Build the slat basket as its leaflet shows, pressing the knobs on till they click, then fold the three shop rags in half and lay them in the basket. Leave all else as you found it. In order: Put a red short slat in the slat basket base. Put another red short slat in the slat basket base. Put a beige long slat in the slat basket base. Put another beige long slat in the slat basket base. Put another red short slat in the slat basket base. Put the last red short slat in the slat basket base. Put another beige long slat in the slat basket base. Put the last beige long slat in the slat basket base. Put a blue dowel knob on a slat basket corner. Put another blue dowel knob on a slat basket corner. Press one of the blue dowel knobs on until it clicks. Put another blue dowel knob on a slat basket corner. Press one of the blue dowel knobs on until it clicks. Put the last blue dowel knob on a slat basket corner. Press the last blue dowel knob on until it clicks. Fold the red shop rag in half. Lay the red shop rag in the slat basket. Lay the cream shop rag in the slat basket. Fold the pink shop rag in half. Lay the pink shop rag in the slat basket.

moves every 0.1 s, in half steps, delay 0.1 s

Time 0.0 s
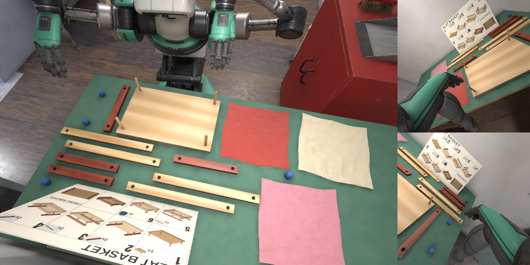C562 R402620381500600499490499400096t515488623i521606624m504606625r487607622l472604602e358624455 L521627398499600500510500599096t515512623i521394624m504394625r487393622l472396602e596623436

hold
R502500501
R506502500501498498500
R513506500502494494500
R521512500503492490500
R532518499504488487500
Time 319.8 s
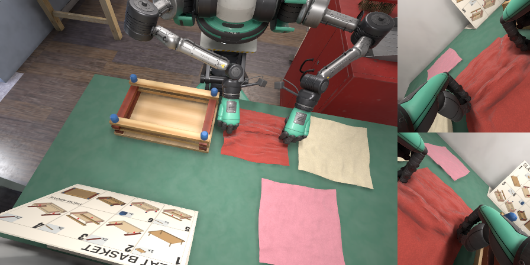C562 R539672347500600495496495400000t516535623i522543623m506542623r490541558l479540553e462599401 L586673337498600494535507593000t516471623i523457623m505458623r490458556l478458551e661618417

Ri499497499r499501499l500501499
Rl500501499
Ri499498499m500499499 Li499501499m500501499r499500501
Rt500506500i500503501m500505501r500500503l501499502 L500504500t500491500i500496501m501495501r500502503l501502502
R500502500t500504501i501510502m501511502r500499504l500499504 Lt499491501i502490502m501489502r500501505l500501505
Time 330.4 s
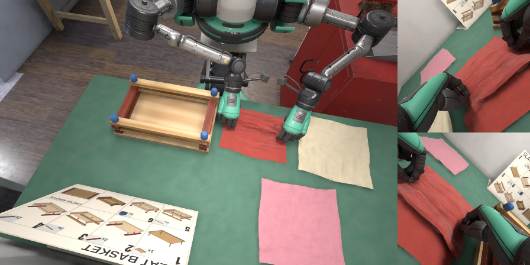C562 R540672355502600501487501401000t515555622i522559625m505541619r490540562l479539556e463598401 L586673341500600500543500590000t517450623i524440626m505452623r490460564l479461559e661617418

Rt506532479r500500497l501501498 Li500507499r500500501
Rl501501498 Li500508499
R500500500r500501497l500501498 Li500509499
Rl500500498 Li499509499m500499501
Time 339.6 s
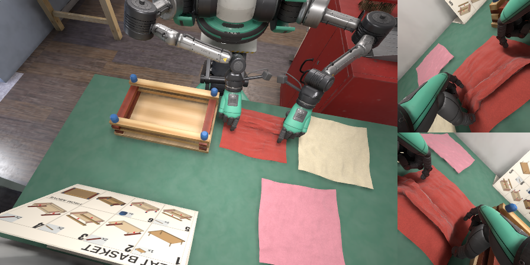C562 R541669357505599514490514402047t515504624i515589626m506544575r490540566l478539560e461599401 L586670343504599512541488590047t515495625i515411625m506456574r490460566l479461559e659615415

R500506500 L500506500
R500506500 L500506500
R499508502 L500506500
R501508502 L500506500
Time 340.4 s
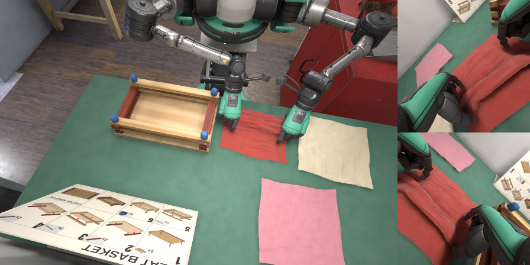C562 R541671357505599513490513401048t515504624i515589625m506544575r490540566l478539559e462600401 L586672343504599512541488590047t515495625i515411625m506456574r490460566l479461559e659616415

R500504500
Li500500501
L500504500
R501504498 L501504498
R499504496 L499504496i500499500
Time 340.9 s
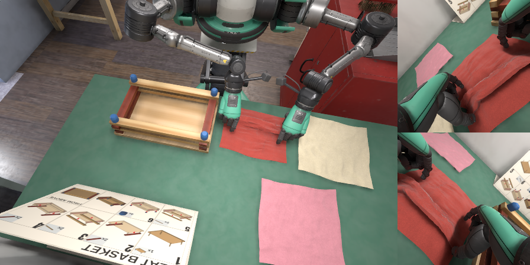C562 R541671357505599513490513401048t515504624i515589625m506544575r490540566l478539559e462600401 L586672343504599512541488590046t515495625i515412626m506456574r490460566l479461559e659616415

R498504493 L499506491t500495500i500504500m500500499r500500499
R497504489i500501500 L498506487t501486500i501512500m500500497r500500497l500500498
R496504484 L498506485t501479498i501518498l501500497
R496504484i499505499 L498504485t501486499i501513499m500500497r500500497
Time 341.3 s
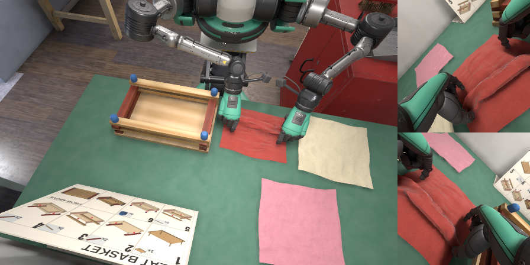C562 R541671356505599513490513401045t515504624i515584626m506544575r490540566l478539559e462600401 L585672341504599512541488590034t515487625i516419626m506456572r490460564l479461558e658616413

R496504484i499507499 L498504485t500490498i500510498m500500497r500500497l501499497e491490489
R496504484i499509499 L497500482i500505499m500500497r500500497e491492489
R495504484i500509500 L497500482t499498500i499502500m500500497r500500497l500500498
R495504484 L496500484i499500501m500500497r500499498l500500498
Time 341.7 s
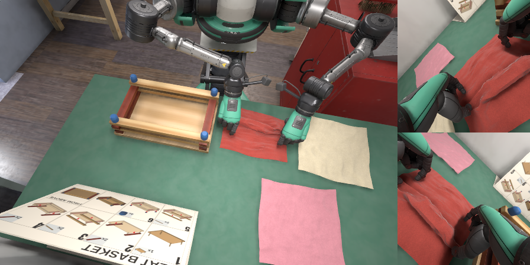C562 R541671353505599513490513401047t515504624i515587625m506544575r490540566l478539559e462600401 L585672337504599513541487590014t516474623i516432624m506456569r490460561l479460555e656615411

R495504484t499501500i500507500 L496500484t499511501i499489501m500500506r500500506l500501505
R496506484i500508499 L497500482t500516501i500484501r499499505
R497506482 L497500482t500520501i500478500r499500505
R495506482 L497502482i500479499r500500502
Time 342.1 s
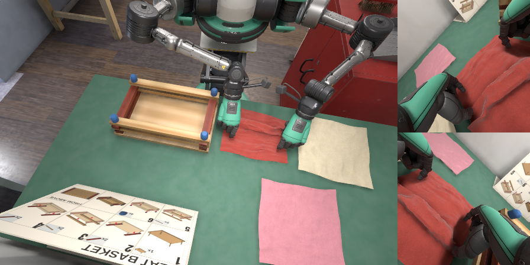C562 R540671350505599513490513401047t515504624i515587625m506544575r490540566l478539559e462601400 L584672334504599513541487590030t515486624i516424625m506457573r490459565l479461559e655615409

R495504482i500508499 L497504482i500482499
R495504482i500508499 L497504482i499485499
R495504484e507496498 L497504482
R496504484 L497506482i499490499
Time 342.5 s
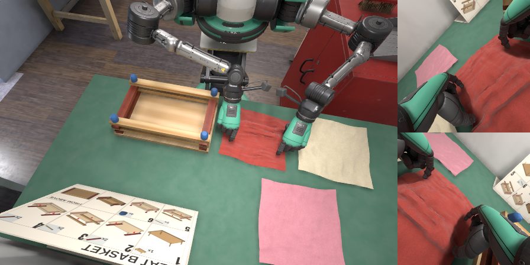C562 R540671347505599513490513401048t515504624i515590625m506544575r490540566l478539559e463602400 L584672331504599512541487590048t515496625i515409625m506456574r490460566l479461560e653615407

R496504486i500506500 L498506485
L499506489
R498504493i500504500 Li499493499
R499506496 Li499494499
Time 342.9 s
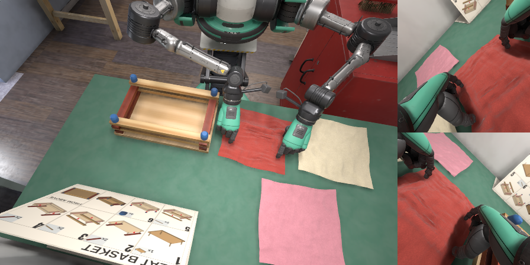C562 R539671345505599513490513401048t514504624i515591626m506544575r490540566l478539559e464601400 L583672329504599512541487590049t515496625i515408626m506456574r490460566l479461560e652616406

hold
Ri500504499 Li500496499
hold
L501506498500498500500i500497499
R498506499498500501500i501503500 L500508500498498501500
R498508501495498503500 L500508500493498502500i499497499
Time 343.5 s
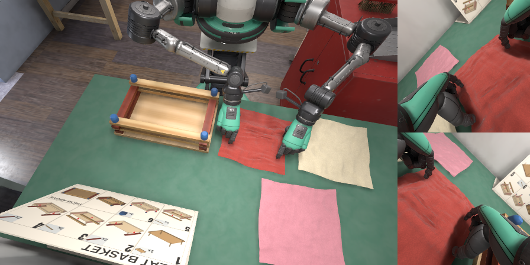C562 R539671345505599513490513401048t514504624i515591625m506544575r490540566l478539559e464601400 L583672329504599512541488590049t515496625i515408625m506456574r490460566l479461560e652616406

R499508502493498502500 L501508502493498502500i499497499
R499508502493498502500i500502500 L501508502493498502500i500498500
R500508500493498502500 L501508502491496501500
R500508500493496504500 L501508502491496501500i500499500
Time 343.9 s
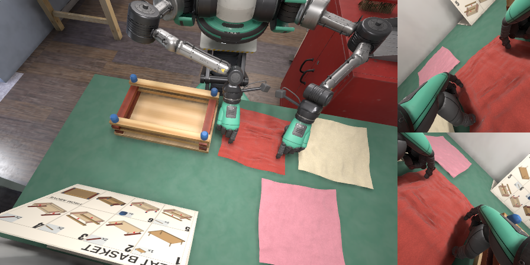C562 R539672345503600507491507401048t514504624i515591625m506544575r490540566l478539559e463601400 L583673329502600506540494591049t515496625i515408625m506456574r490460566l479461560e654617408

R499508502493498502500 L501508502491498501500i500499500
R499508502493498502500i500502500 L500508500494498500500
R498508499 L500508500498498501500i499500500e505496506
R498508499i500501500 Lt500499500i500501500
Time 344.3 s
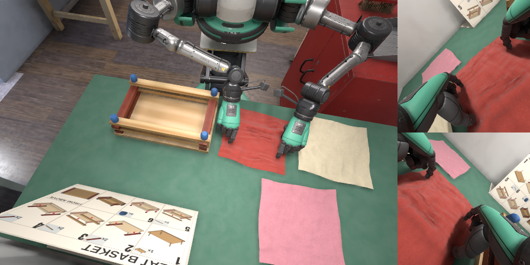C562 R539673345501600501492501400048t514504624i515590625m506544575r490540566l478539559e463601400 L583673329500600499539500592049t515497624i515408625m506456574r490460566l479461560e655617410

Rt500502500i501500500 L502510501500500500500
Rt501509500i501492500m500500498r500500499l501500499 Li500502500
Rt501515500i501485500m500500497r500500497l501500497 Lt501498500
Rt501517500i501483500m500500497 Li500503501
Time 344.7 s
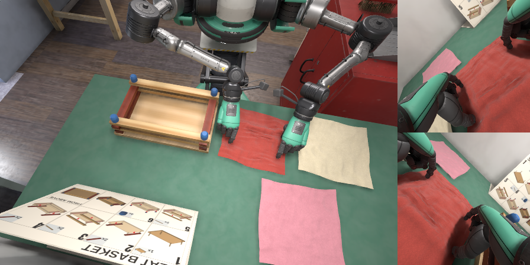C562 R539673345501600500492500400046t515505624i515590625m506544574r490540565l479539559e463600400 L583673329500600499538501592049t514497624i515409625m506456574r490460566l479461560e655617410

Rt500512500i500488500m500500497r500500497
Rm500500497r500500497l501501498 Lt501497500
Rm500500497l501501498 Li500504500
Rt500505500i500497500m500500497r500500497l500500498
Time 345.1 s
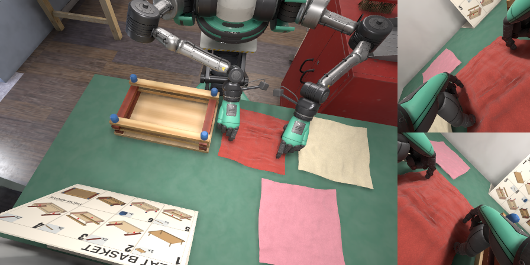C562 R539672345501600500493500400034t515513625i515580626m506544570r490540561l479540556e463600400 L583673329500600499538501592049t515497624i515409625m506456574r490460566l479461560e655617410

Rm500500497r500501498l500501498 Li501504500
Rt500504500i500498500m500500499r500502499l500501500 L502510501502498499500i501504501
Rm500500501r500501501l500500501 L500510500504500499500t502496501
Rt500503500m500500503r499500502l500499502 L500510500504500499500i500505501
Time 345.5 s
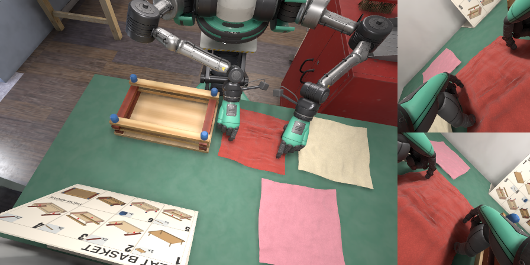C562 R539672345501600500493500400034t515513625i515581626m506544567r490541559l479541554e463600400 L583673329500600499538501593048t515496624i515409625m506456574r490460566l479461560e655617410

Ri500499500r499500503l500499502
Rm500500503l500500502 Li501505500
Rt500502500r500500502 Lt500499500
Rl501500501
R498510499m500500501
